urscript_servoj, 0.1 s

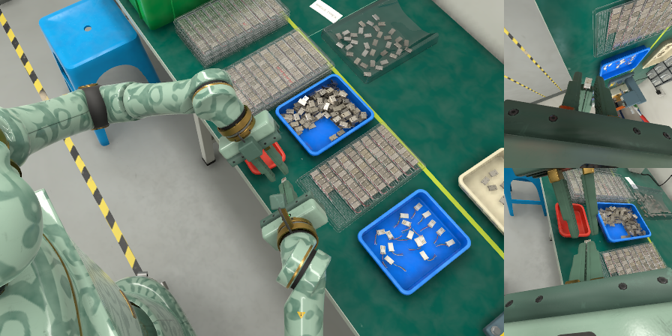R joints 45 26 -45 114 -150 66 -57, 523 11 131, 43 74 -51, 85 -14 50, 0. L joints 50 28 -38 110 -146 92 92, 528 52 131, 27 -63 -73, 85 -20 49, 20. Torso joints 241. Camera 285 -210 915, 24 34 -91, 83 -55 1
servoj([0.7779, 0.4467, -0.7838, 1.9920, -2.6120, 1.1475, -1.0017]) # right
rq_move(254) # right
servoj([0.8746, 0.4823, -0.6634, 1.9271, -2.5511, 1.6100, 1.6114]) # left
rq_move(209) # left
set_torso([0.241])

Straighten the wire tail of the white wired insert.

servoj([0.7775, 0.4469, -0.7834, 1.9915, -2.6107, 1.1468, -1.0025]) # right
rq_move(255) # right
servoj([0.9516, 0.5482, -0.6955, 1.8856, -2.4544, 1.6648, 1.4446]) # left
